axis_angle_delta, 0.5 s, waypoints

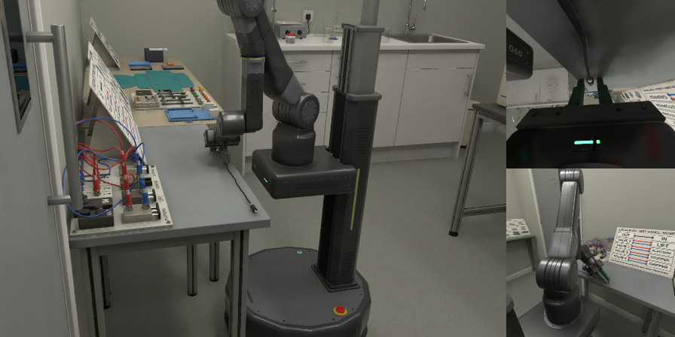R 308 -81 15, 0 -79 -61, 100 0 0, 23. Base. Camera 651 1490 590, -27 -89 -38, -96 28 4

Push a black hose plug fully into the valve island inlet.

position: 0.0 -0.1 0.0; rotation: -0.71 0.47 0.53 0.1; gripper: 0.0
base: 0.0 0.0 0.0
